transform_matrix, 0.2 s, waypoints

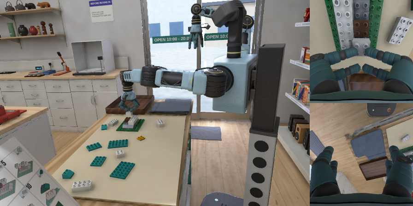R 360 -311 426, 0 0 -100, 0 100 0, 112, tips 19 -66 131, 19 66 131, -19 66 131, -19 -66 131. L 611 120 77, 0 2 -100, 93 36 0, 12, tips 19 14 109, 19 -14 109, -19 -9 107, -19 10 107. Base. Camera -171 1039 518, 52 -80 -31, -85 -53 -6
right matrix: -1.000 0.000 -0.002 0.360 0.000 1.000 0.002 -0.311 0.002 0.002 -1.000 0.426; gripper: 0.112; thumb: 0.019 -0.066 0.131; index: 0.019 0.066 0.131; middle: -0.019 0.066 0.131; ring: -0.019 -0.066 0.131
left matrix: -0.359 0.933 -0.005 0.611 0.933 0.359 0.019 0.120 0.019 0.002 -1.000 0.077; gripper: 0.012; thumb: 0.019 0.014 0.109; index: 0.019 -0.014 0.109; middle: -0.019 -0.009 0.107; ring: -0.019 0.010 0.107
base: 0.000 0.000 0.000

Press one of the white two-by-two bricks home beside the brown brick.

right matrix: -1.000 0.000 -0.002 0.359 0.000 1.000 0.002 -0.311 0.002 0.002 -1.000 0.426
left matrix: -0.359 0.933 -0.004 0.611 0.933 0.359 0.019 0.120 0.019 0.003 -1.000 0.075; gripper: 0.000; thumb: 0.019 0.011 0.107; index: 0.019 -0.009 0.106; middle: -0.019 -0.010 0.107
